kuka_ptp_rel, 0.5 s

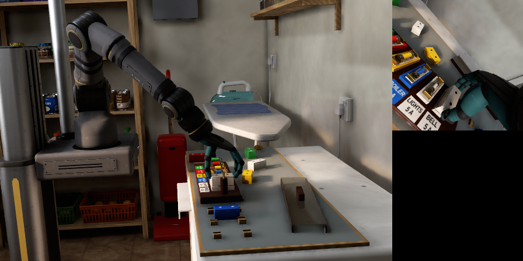R joints 87 41 45 107 6 19 -61, 422 -289 70, 0 0 -100, 100 1 0, 55, tips 13 4 104, 20 72 105, 5 72 105. Torso joints 589. Base. Camera 304 -1425 399, 5 98 -18, 100 -6 -4

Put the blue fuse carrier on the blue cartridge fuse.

PTP_REL {A1 -1.77, A2 10.80, A3 -4.88, A4 -24.13, A5 -3.56, A6 15.48, A7 -3.55}
GRIP(68.8)
SET_thumb({thumb_x 0.0, thumb_y -5.9, thumb_z 0.0})
SET_index({index_x 0.0, index_y 7.9, index_z 0.0})
SET_middle({middle_x 0.0, middle_y 7.9, middle_z 0.0})
